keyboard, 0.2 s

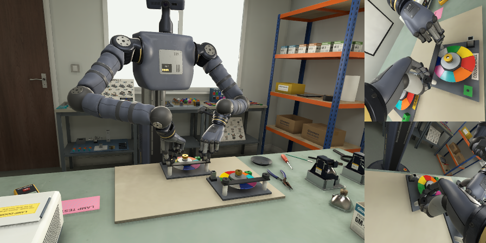R -36 364 823, 0 100 0, 40 0 92, 16, tips 13 31 124, 24 61 126, 6 62 125, -10 43 56, -22 42 51. L 114 364 868, 0 100 1, 55 -1 83, 17, tips 16 -31 124, 24 -62 125, 6 -64 125, -10 -43 56, -22 -41 51. Base. Camera 444, 1 24 97, 100 -3 0

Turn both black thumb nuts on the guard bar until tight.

R> w1 e5 x15 L> e6 x15
